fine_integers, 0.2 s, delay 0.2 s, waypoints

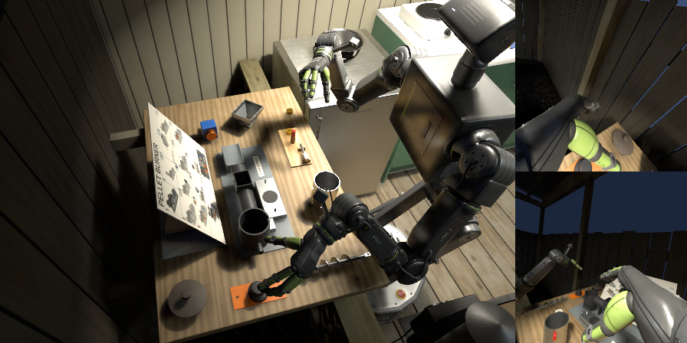R 347 -165 289, 8 76 -65, 70 42 57, 96, tips 15 -9 123, 24 103 125, 6 104 125, -10 40 66, -22 39 59. L 587 331 231, 83 -22 -52, -26 -97 0, 96, tips 15 12 123, 21 -106 124, 4 -106 125, -13 -107 122, -28 -104 102. Base. Camera 651 668 970, -8 -63 -77, -99 14 0
34676,-16471,28895,-10493,-24275,-11578,9600,1510,-941,12349,2396,10278,12533,584,10352,12549,-971,4006,6583,-2161,3896,5937,58691,33134,23086,26071,-3384,14719,9600,1502,1198,12309,2111,-10569,12423,396,-10623,12529,-1256,-10690,12154,-2815,-10439,10221,0,0,0

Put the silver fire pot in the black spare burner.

34492,-8366,24417,-6477,-27984,-7752,9600,1516,-1025,12326,2392,10290,12552,588,10431,12584,-973,4013,6569,-2148,3895,5929,58700,33146,23069,26095,-3384,14702,9600,1500,1195,12310,2112,-10562,12425,396,-10616,12531,-1257,-10692,12153,-2815,-10436,10223,-18,-8,1
